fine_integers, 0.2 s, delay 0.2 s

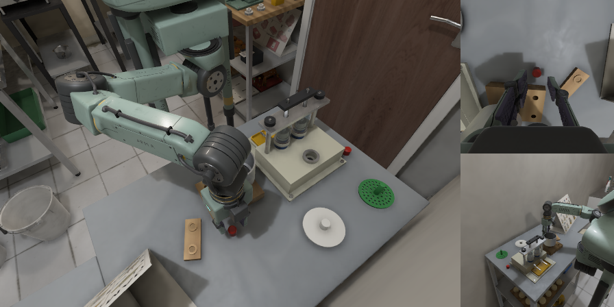R 656 -159 72, -1 0 -100, 7 -100 0, 38. Base. Camera 868 -249 609, -56 27 -78, 50 86 -6
65557,-15895,7158,31380,1073,-112,3833,0,0,0

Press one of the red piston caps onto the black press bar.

65544,-15866,6846,31360,988,20,3833,-4,-4,0
